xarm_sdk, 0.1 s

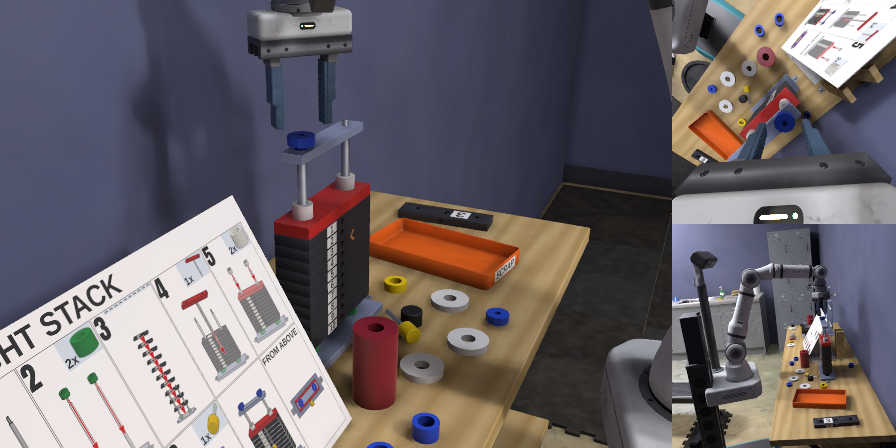R 563 -28 1158, 0 -1 -100, 81 58 0, 50. Camera 347 801 1378, 19 -90 -39, -98 -21 0
arm.set_servo_cartesian([563.1, -28.5, 1158.3, -179.9, 0.4, 125.4])
arm.set_gripper_position(384)

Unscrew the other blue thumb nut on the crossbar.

arm.set_servo_cartesian([564.3, -28.8, 1134.0, -180.0, 0.2, 125.4])
